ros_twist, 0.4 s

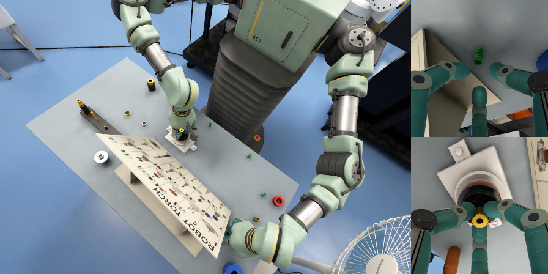R 469 -72 75, 0 0 -100, 59 -81 0, 13, tips 0 -14 146, 13 6 145, -13 8 146. L 648 289 54, 11 -19 -98, 18 97 -16, 25, tips 0 20 147, 18 -11 146, -18 -10 146. Base. Camera 723 143 744, -40 -17 -90, -62 78 12

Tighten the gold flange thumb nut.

right_twist: {linear: {x: -0.002, y: 0.001, z: -0.001}, angular: {x: 0.00, y: 0.01, z: -2.14}}
right_gripper: {position: 0.000}
right_thumb: {thumb_x: 0.000, thumb_y: 0.000, thumb_z: 0.000}
right_index: {index_x: 0.000, index_y: 0.000, index_z: 0.000}
right_middle: {middle_x: 0.000, middle_y: 0.000, middle_z: 0.000}
left_twist: {linear: {x: 0.000, y: 0.000, z: 0.000}, angular: {x: 0.00, y: 0.00, z: 0.00}}
left_gripper: {position: 0.026}
left_thumb: {thumb_x: 0.000, thumb_y: 0.000, thumb_z: 0.000}
left_index: {index_x: 0.000, index_y: 0.000, index_z: 0.000}
left_middle: {middle_x: 0.000, middle_y: 0.000, middle_z: 0.000}
cmd_vel: {linear: {x: 0.000, y: 0.000}, angular: {z: 0.000}}
